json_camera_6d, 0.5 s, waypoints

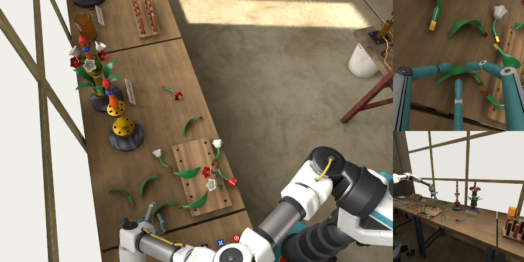R -169 324 1251, 10 -21 97, 92 -35 -17, 30, tips 0 -22 200, 19 10 200, -18 11 199. Base. Camera 1289, 1 -49 -87
{"arm": {"position": [-0.169, 0.324, 1.251], "rotation": [-0.377, -0.913, -0.157, 0.921, -0.352, -0.167], "gripper": 0.030, "thumb": [0.000, -0.022, 0.200], "index": [0.019, 0.010, 0.200], "middle": [-0.018, 0.011, 0.199]}, "base": [0.000, 0.000, 0.000]}

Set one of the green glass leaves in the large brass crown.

{"arm": {"position": [-0.167, 0.320, 1.268], "rotation": [-0.377, -0.913, -0.158, 0.921, -0.352, -0.166], "gripper": 0.030, "thumb": [0.000, -0.020, 0.200], "index": [0.017, 0.010, 0.200], "middle": [-0.019, 0.011, 0.199]}, "base": [0.000, 0.000, 0.000]}
